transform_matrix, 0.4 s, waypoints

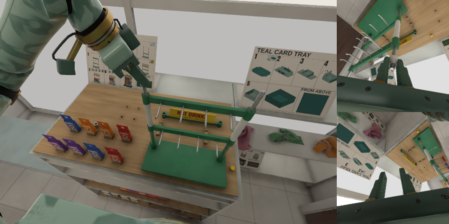R 444 -405 514, 28 31 -91, -84 53 -7, 30. L 389 139 388, 28 -36 -89, 79 61 0, 17. Base. Head 12 50. Camera 110 16 617, 63 13 -77, 21 -98 0
right matrix: -0.461 -0.843 0.277 0.444 -0.786 0.533 0.314 -0.405 -0.412 -0.073 -0.908 0.514; gripper: 0.030
left matrix: -0.547 0.790 0.277 0.389 0.704 0.613 -0.359 0.139 -0.454 -0.002 -0.891 0.388; gripper: 0.017
base: 0.000 0.000 0.000
head: 0.209 0.871

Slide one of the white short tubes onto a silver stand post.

right matrix: -0.462 -0.843 0.276 0.443 -0.787 0.533 0.312 -0.405 -0.410 -0.073 -0.909 0.513
left matrix: -0.546 0.790 0.278 0.389 0.704 0.613 -0.358 0.140 -0.453 0.000 -0.891 0.355; gripper: 0.031
head: 0.200 0.869
